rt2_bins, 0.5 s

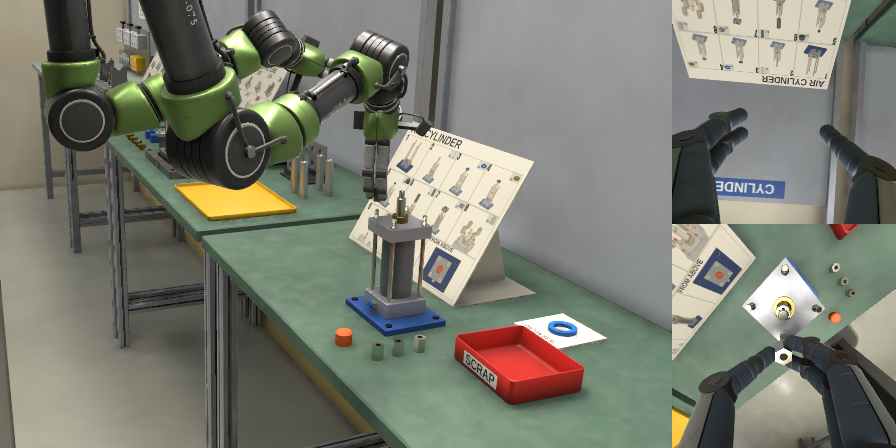R 548 36 226, 0 0 -100, -61 -79 0, 7, tips 0 -16 145, 12 10 147, -12 6 147. L 617 279 373, 92 0 -40, 0 100 1, 80, tips 0 49 146, 12 -48 147, -12 -48 147. Base. Camera -93 -1102 569, 42 85 -30, 90 -43 4

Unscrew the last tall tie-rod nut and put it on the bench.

0 128 93 159 128 128 160 255 128 128 128 128 128 128 128 128 128 128 128 128 128 128 128 93 128 128 128 128 128 128 128 128 128 128 128 128
